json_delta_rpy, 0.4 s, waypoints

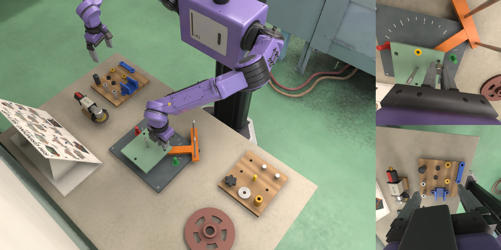R 432 -360 1021, 0 0 -100, -97 -26 0, 94. L 566 141 933, 0 0 -100, 0 100 0, 17. Base. Camera 939 661 1965, -40 -40 -82, -67 74 -4

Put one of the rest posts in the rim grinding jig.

{"right": {"position": {"x": -0.1, "y": 0.1, "z": 0.1}}, "left": {"position": {"x": -0.6, "y": 0.5, "z": -18.6}, "grip": 0.00}, "base": {"forward": 0.1, "left": 0.0, "turn_left": 0.0}}
